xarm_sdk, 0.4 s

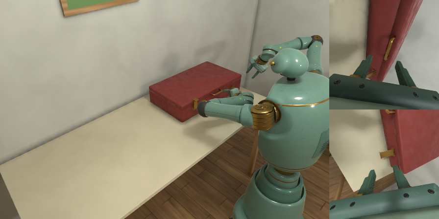R 464 -264 235, 45 0 -89, 89 0 45, 44. L 494 -50 143, 88 -28 -38, 40 0 92, 58. Base. Camera -330 1157 1037, 63 -52 -57, -65 -76 -4
right.set_servo_cartesian([464.2, -264.4, 234.8, 153.5, -0.2, 90.1])
right.set_gripper_position(339)
left.set_servo_cartesian([494.3, -50.4, 142.9, 112.4, 6.3, 75.3])
left.set_gripper_position(452)
base.move(0.0, 0.0, 0.0)

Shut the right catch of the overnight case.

right.set_servo_cartesian([445.0, -315.6, 245.0, 159.9, 0.2, 90.0])
right.set_gripper_position(370)
left.set_servo_cartesian([493.5, -105.7, 135.2, 111.9, 7.4, 71.7])
base.move(-0.1, -0.2, 0.0)
